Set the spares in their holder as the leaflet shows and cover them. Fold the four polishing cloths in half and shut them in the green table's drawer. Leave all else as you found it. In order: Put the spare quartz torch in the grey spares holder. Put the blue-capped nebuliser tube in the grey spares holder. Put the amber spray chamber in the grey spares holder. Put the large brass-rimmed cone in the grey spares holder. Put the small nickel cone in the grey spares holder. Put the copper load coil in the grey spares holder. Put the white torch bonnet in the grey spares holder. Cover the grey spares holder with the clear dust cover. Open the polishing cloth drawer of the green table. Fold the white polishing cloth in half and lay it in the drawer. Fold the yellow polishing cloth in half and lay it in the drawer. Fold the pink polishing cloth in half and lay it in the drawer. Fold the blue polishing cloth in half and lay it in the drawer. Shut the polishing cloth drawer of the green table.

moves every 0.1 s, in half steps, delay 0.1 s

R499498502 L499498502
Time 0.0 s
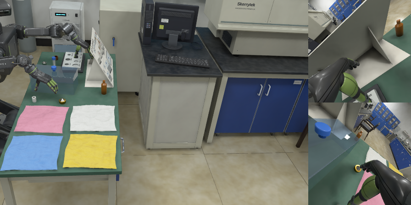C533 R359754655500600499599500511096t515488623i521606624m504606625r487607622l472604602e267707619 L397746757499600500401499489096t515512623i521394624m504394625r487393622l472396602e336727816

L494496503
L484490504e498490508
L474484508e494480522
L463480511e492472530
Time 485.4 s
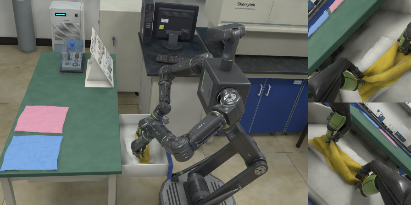C533 R510801619494600498405493471008t515535624i523559625m506559625r490540564l479539558e543735701 L507799574523597501597477502000t513463625i523450625m506450627r490457556l478458551e550723507

L490500501500500504500
L493500500
hold
hold
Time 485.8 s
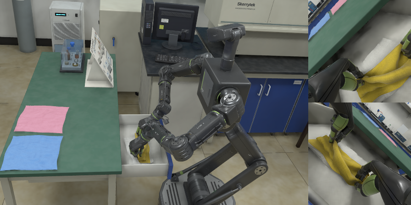C533 R510801619494600498405493471008t515535624i523559625m506559625r490540564l479539558e542735701 L505800575520598500598479502000t513463625i523450625m506450627r490457556l478458551e550724508

hold
R502496501t500499500r500500501l500500501
R502494501m501501500
R501494498t500498501i500501500r500500501
Rm500502500r500500501
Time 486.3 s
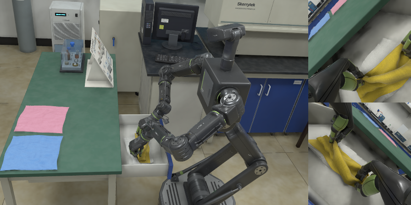C533 R510800619494600498405493471010t515535624i523559625m506559625r490540565l478539559e543735701 L505800575520598500598480502000t513463625i523450625m506450627r490457556l478458551e550724508

hold
hold
Rt500505500i500496500m500496500 Lt504477491i498509496m499511493r500500501l500500501
Lt502491496i501498500m500499497r500502503l501501503
Rt500506500i500495500m500496500 Lt502507499i501486501m502486499r500501505l501502507
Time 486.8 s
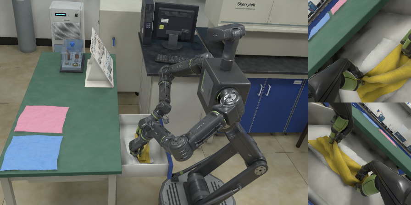C533 R510800619494600498405493471010t515534625i523559625m506560625r490540566l478539559e542735701 L505800575520598500598480502000t513463625i523450626m505450627r490457556l478458551e550724508

Rt500505500i500495500m500496500 Lt502513500i501482500m502483500r500501505l500501505
Rt500505500i500495500m500496500 Lt501516500i500484499m501483500r500501503l500501502
Rt500506500i500494500m500496501 Lt500509500i500492499m500492499r500500502l500500502
Rt500507499i500494499m500495500 Lt500503500r500500502
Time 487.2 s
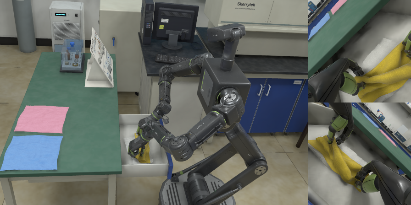C533 R510800619494600498405493471000t515539625i524554626m506555625r490540566l478539559e542735701 L505800575520598500598480502025t515473625i524433626m506433626r490459562l478460557e550724508

Ri500493498m500494499 Lr500500502
Rt500503499i499495499m500493499 Lr500500502l501500501
Rt501514495i497492497m499493496r500500499 Lr500500502
Rt502526490i495487495m499489493r500500497l501501498
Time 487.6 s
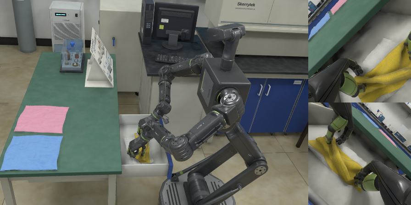C533 R510800619494600498405493471000t515539626i525552626m507552627r490540566l478539559e542735701 L505800575520598500598480502031t515476625i524431625m506430625r490459564l478460559e550724508

Rt504535485i495484493m498486491 Lr500501501l500501501
Rr500500497l501501497
Rr500500497
Ri498483493r500500497l500500498
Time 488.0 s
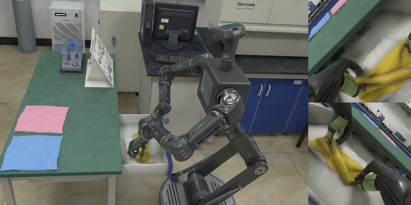C533 R510800619494600498405493471000t515540626i522551626m508552626r490540563l479540557e542735701 L505800575520598500598480502031t515476625i524431625m506430625r490459566l479461560e550724508

Rr500500497l500500498
Rr500500497l500500498
Rl500501498
Rr500501498l500501498
Rl500501498
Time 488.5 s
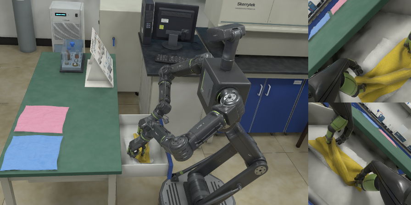C533 R510800619494600498405493471000t515540626i523551626m508552626r490540559l479540553e542735701 L505800575520598500598480502031t515476625i524431625m506430625r490460566l479461560e550724508

Rr499501498
Rr499501499l500501499
hold
Rr500502499 L502494501m500500501
R500496500 L502490501
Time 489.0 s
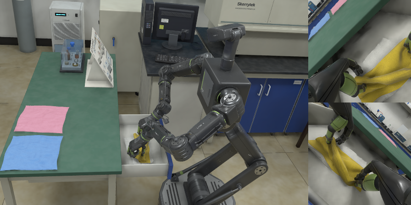C533 R510800619494600498405493471000t515540626i523551626m508552626r490542557l478542551e542735701 L505800575520598500598480502031t515476625i524431625m506430625r490460566l479461560e550724508

R500494500 L501484498501500503500
R498490499 L502476497500500504500
R499488497 L504470498500500504500t500501500i500499500m500499500
R498486496 L504466498500500504500
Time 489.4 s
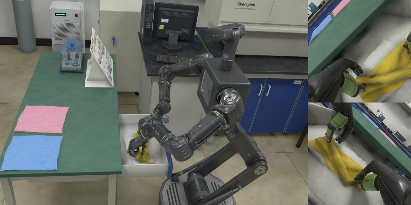C533 R510799619494600498405493471000t515540626i523551626m508552626r490543556l478542551e542734701 L505797575519598500598481502031t515476625i524431625m506430626r490460566l479461560e550723507

R498484496i496484493 L503464495500500504500t500502500i500498500m500498500
R499484497 L502464492499500506500
R499484497 L502466492500502507500t500502500i500498500m500498500e501480487
R498484496t503535484m496485491 L503466490500502507500
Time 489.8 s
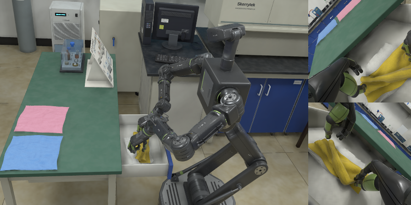C533 R509796618494600498405493471000t515540626i525549625m509552626r490543556l478542551e541733701 L505790574515599500599485502034t515478625i524429625m506428626r490460566l479461560e550720504

R498486496 L505466487500500504500t500502500i500498500m500498500
R499486497 L506468485500500504500t500502500
R499486497t504535485 L506470482500502507500t500503500i500498500m500498500
R499484497 L505472480t500502500i500498500
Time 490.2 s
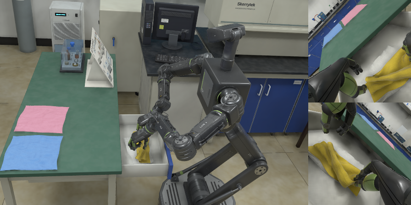C533 R508794618494600498405493471000t514540626i525548625m507552626r490543556l478542551e541733701 L505783571511599500599489501038t515480624i524427625m506426626r490460566l479461560e552716500

R500484496 L505472475500502504500t500502500i500498500m500498500
R500486496 L505474475500502504500
R499486495t505536484i494485493m498483491 L506476474500502504500t500502500i500498500m500498500
R498484496 L507478472500502504500
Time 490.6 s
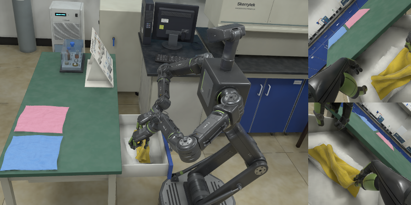C533 R508791617494600498405493471000t514540626i525549625m507552626r490543556l478542551e540732701 L506777566507600500600493500043t515482624i524424625m506424626r490460566l479461560e556713495

R499484497i494484493 L507480472500502507500t500502500i500498500m500498499
R502486497e492490498 L507480472501502505500
R500488496 L506482474500504504500t500502500i500498500m500498500
R500488496 L505484475
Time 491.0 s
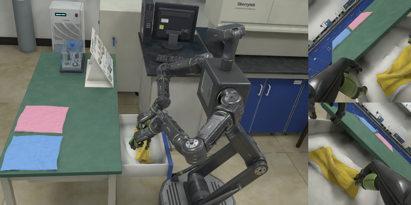C533 R508788616494600498405493471000t514541626i525550626m505551626r490543556l478542551e538731700 L507773560503600500600497498047t515484624i524422625m506422625r490460566l479461560e561710489

R501490498 L505490480499502502500
R501492498 L504492486501500503500
R500494500 L502494492
L502496497
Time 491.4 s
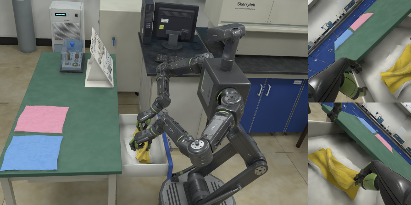C533 R508786615494600498405493471000t514541626i526549625m505551626r490543556l478542551e538730700 L507771555500600500600500497049t515485624i524421625m506421625r490460566l479461560e565708486

hold
hold
hold
R501492498499500502500 L503494499499502502500
R499484495 L504492498500502504500e503490495
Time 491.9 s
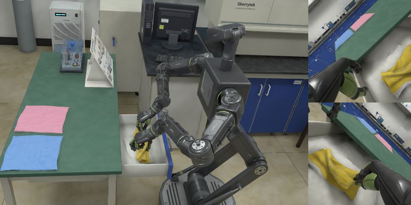C533 R507786615494600498405493471000t514541626i526549625m505551626r490543556l478542551e537730700 L508770555500600500600500497049t515485624i524421625m506421625r490460566l479461560e566708486

R499474490499500502500 L504488493500502507500
R498466487498500503500 L505486491499504509500
R495458485500500504500 L504482489498504511500
R495456485500500504500 L506482490500504512500
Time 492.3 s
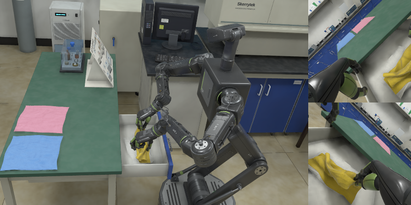C533 R507780613491600497405491471000t514541626i526549625m505551626r490543556l478542551e536729699 L508768553494600500600506494049t515485624i524421625m506421625r490460566l479461560e568706484

R495454485499500506500e482482487 L504480489500506512500
R495452485499500506500 L504482489500506512500
R494452487497500505500 L504484489502506513500
R495454488497500505500 L506484490503506511500
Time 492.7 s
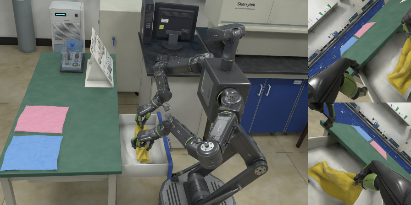C533 R505770609487599496405487471000t514541626i526549625m505551626r490543556l478542551e532726696 L508764550486599501598514490049t515485624i524421625m506421625r490460566l479461560e573705481

R494452490499500506500 L506484490501506510500
R494452490499500506500 L503486490500506512500
R494450490498500508500 L503488490502506513500
R493452492498500508500e484480491 L505488491502506513500
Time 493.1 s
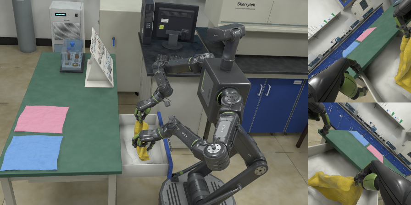C533 R503760607483598495406482471000t514541626i526549625m505551626r490543556l478542551e530723694 L508761548477597503596523486049t515485624i524421625m506421625r490460566l479461560e580704478

R495452493498500508500e485478494 L505488491501506510500
R497452494498500508500 L504488493501506510500
R495450493498500508500 L504488493503506511500
R495452493498500508500 L504490493503506511500
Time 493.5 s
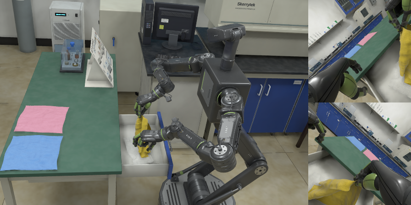C533 R502749605477597493407476471000t514541626i526549625m505551626r490543556l478542551e527719691 L509759546469595505593531482049t515485624i524421625m506421625r490460566l479461560e586703476

R494452494497500510500 L504490493502508513500
R496452495497500510500 L504490493503508511500
R496450495497500510500e488476493 L504490493503506511500
R496450495497500510500 L503492495503508511500
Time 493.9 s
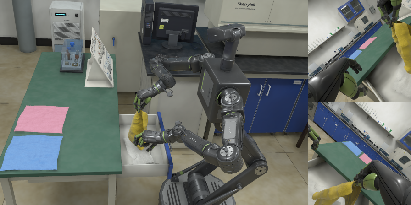C533 R500739603470595491409469472000t514541626i525549625m505551626r490543556l478542551e525716689 L509757544462592509589539478049t515485624i524421625m506421625r490460566l479461560e592703474

R496450495497500510500 L503492495503508511500
R495452497497500510500 L503492495501508510500
R497456498497500510500 L503494495502506508500
R498462499497500510500i493485493 L504496498503506506500
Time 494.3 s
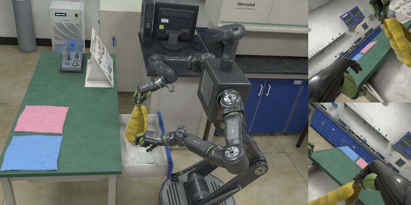C533 R499729602464592489412462473000t514541626i525549625m505551626r490543556l478542551e522711688 L509756543456589513584546473049t515485624i524421625m506421625r490460566l479461560e597702473

R497472501498500508500 L504496498501504505500
R499480502 L503496499500504504500
R501488503499500502500 L502498501501502503500
hold
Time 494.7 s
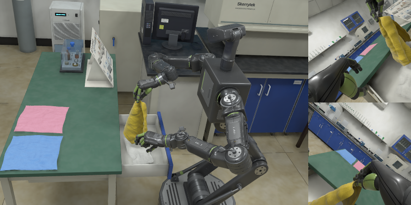C533 R498723601460591488413458473000t514541626i527548625m505551626r490543556l478542551e521709687 L509755542453587516582550471049t515485624i524421625m506421625r490460566l479461560e599702473

hold
R502498501
hold
hold
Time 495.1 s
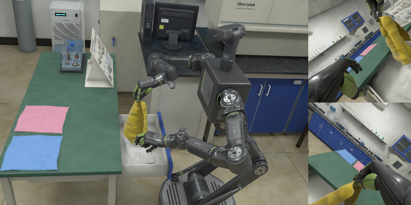C533 R498723601460591487413458473000t514541626i527548625m505551626r490543556l478542551e521709687 L509756542453587516582550472049t515485624i524421625m506421625r490460566l479461560e599702473

hold
hold
hold
R502498504 L501496505
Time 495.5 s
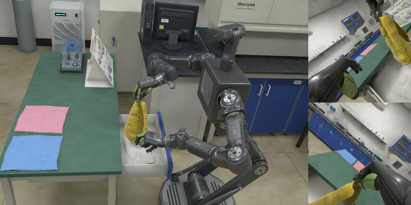C533 R498723601460591487413458473000t514541626i527548625m505551626r490543556l478542551e521708687 L509756542453587516582550472049t515485624i524421625m506421625r490460566l479461560e599702473

hold
hold
R501498503
hold
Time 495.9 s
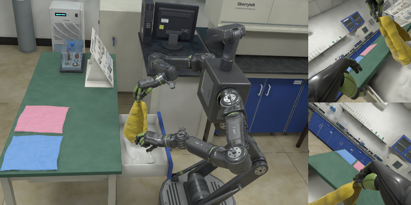C533 R498723601460591487413458473000t514541626i527548625m505551626r490543556l478542551e521709687 L509755542453587516582550471049t515485624i524421625m506421625r490460566l479461560e599702473

hold
hold
hold
hold
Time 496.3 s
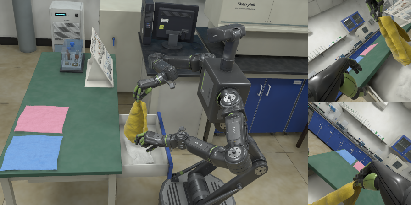C533 R498723601460591487413458473000t514541626i527548625m505551626r490543556l478542551e521709687 L509755542453587516582550471049t515485624i524421625m506421625r490460566l479461560e599702473

hold
hold
hold
hold
hold
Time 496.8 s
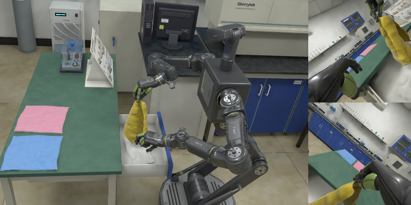C533 R498723601460591487413458473000t514541626i527548625m505551626r490543556l478542551e521709687 L509755542453587516582550472049t515485624i524421625m506421625r490460566l479461560e599702473

hold
hold
hold
hold
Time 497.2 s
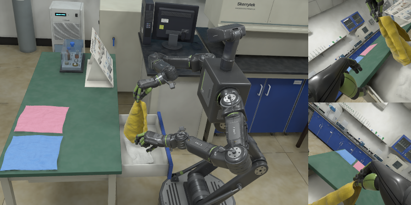C533 R498723601460591487413458473000t514541626i527548625m505551626r490543556l478542551e521709687 L509755542453587516582550472049t515485624i524421625m506421625r490460566l479461560e599702473

R502490501498500503500 L500496500
R500480500499500506500e497486498 L498496499i500501500m500501500
R499470497498500508500e494482494 L496494500499498497500
R498462496496500511500e495484493 L496492500t500498500
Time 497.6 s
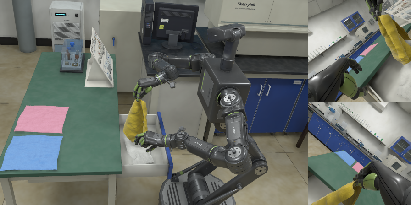C533 R498720601457589487415455474000t514541626i527548625m505551626r490543556l478542551e521707687 L509755542453587516582550472049t515485624i524421625m506421625r490460566l479461560e599702473

R494454494495500516500e493482492 L496492500499500497500t500499500i500501500m500501500
R492448490495500516500 L495490497499498497500
R490450489495500516500 L492492498498498496500t501495499i500503500m500503499l500499499
R486450487495500516500 L492490498t500499500i499500500m500501500l500499500
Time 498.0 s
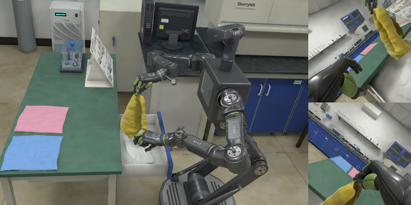C533 R496710599448584484420445475000t514541626i527548625m505550626r490543556l478542551e520703685 L507754541455588515584547473047t515484624i524422625m506422625r490460566l479461560e598701473

R481452484496500514500 L492490498499498497500t500493499i500503499m500504499r500500499l500500499
R478454482495500513500 L494490499499498497500t500501500i500501500m500499500r500500501l501500500
R473462479497500510500e494480483 L494490499498498496500t500495500i500503500m500502500r500500499
R468468475499500506500e492480482 L492490498499498497500t500502501i500499501m500499501r500500501
